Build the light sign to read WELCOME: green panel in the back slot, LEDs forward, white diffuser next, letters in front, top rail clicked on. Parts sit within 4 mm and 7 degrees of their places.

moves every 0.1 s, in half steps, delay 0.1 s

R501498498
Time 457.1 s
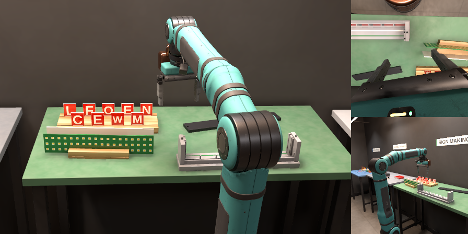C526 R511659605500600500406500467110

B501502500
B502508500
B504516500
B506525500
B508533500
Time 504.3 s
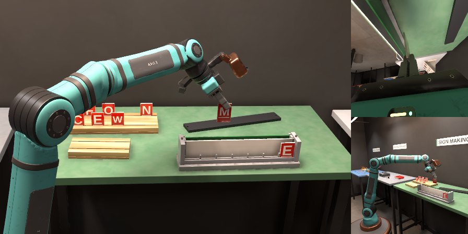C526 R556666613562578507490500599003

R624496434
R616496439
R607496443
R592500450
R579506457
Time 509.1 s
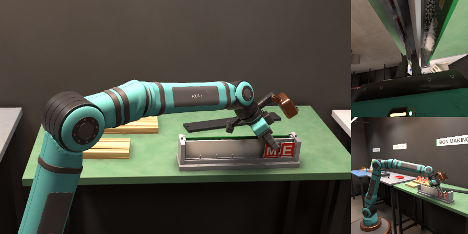C526 R592689595562578507489500599011

R471410511
R442432527
R416460540500500500513
R396484552
R384492557500502500500
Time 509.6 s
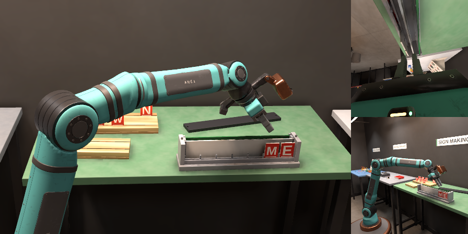C526 R582675600562578507489500599024

R378496558
R377496560
R377498560
R379496561
R377498560500500500500
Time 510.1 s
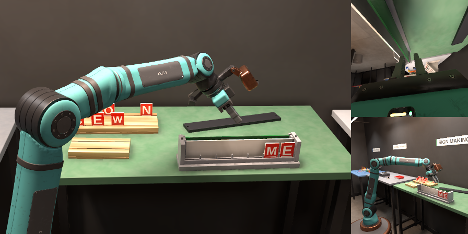C526 R559675612563578506490500599024

R377498560
R377496560
R377498560
R377498560
R377498560
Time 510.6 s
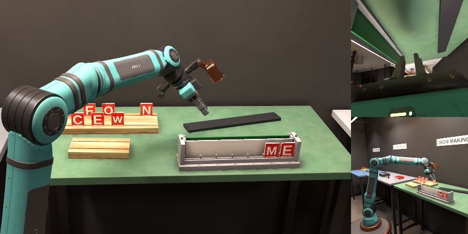C526 R531675627563577506490500600024

R377498560
R377498560500502500500
R379498561
R379498561
R377496560
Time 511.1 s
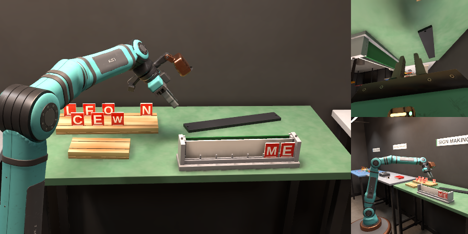C526 R505675640563577505491500600024

R377496560
R377496560
R377498560
R379498561
R380498559
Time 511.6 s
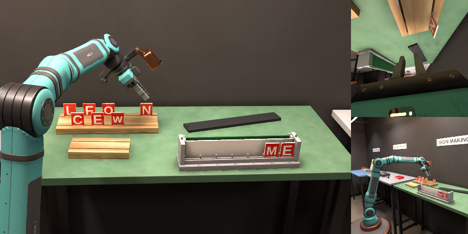C526 R482675653563577505491500600024

R387500556
R394502551
R404512545
R413526541500502500500
R438538530
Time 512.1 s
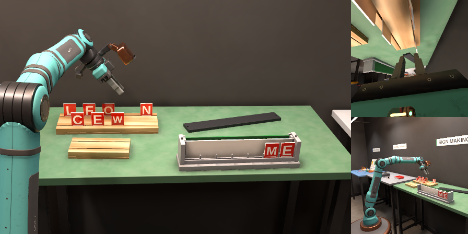C526 R456676666563577506491500600024

R461542517
R484530505
hold
hold
R499498497
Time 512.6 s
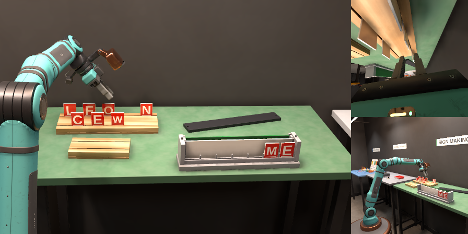C526 R450683669563577505492500600024

hold
R499502497
R499520497
R499542497
R498554499
R500552500
R499534497
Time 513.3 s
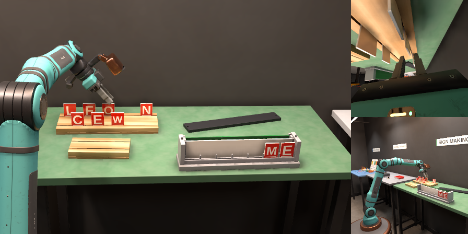C526 R450690669563577505492500600024

hold
hold
hold
R498498499502500501476
hold
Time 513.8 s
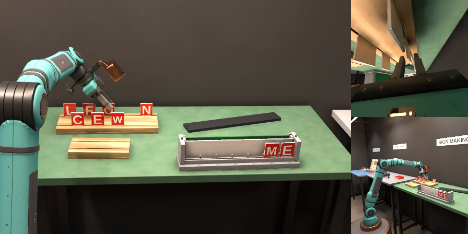C526 R450694669563577505492500600024

hold
R499496497
hold
hold
R499470497
R500440496
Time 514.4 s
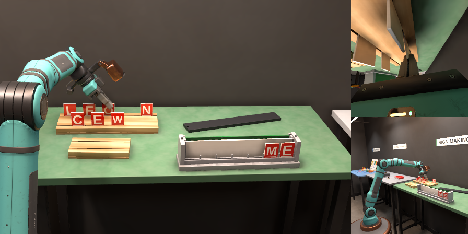C526 R450693670563577505492500600003

R509402491
R523382483
R546380471
R566390459
R587422446501498498500
